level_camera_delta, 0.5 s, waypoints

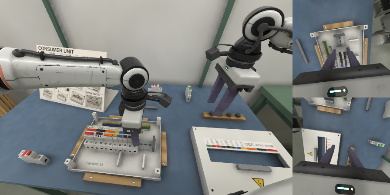R 250 309 299, 0 100 0, 9 0 100, 55. L -34 395 231, -1 100 -2, -9 -2 -100, 44. Base. Camera 472, 0 67 75, 100 0 0

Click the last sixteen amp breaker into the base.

R500500500499500500500 L500514500500500500490 B500500500
